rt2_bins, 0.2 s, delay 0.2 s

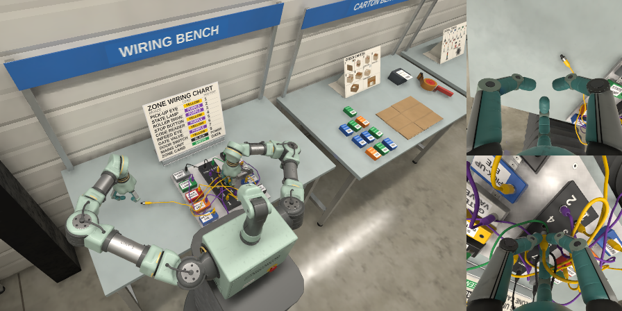R 411 -196 108, 0 0 -100, -24 97 0, 9, tips 0 -12 146, 10 6 146, -11 7 147. L 532 267 161, 0 0 -100, 80 -60 0, 30, tips 0 23 132, 20 -11 133, -20 -11 133. Base. Camera -242 334 1332, 49 -40 -77, -54 -84 9

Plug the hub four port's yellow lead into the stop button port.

0 128 128 128 128 128 128 255 128 128 128 128 128 128 128 128 128 131 113 100 128 128 98 202 128 128 128 128 128 128 128 128 128 128 128 128
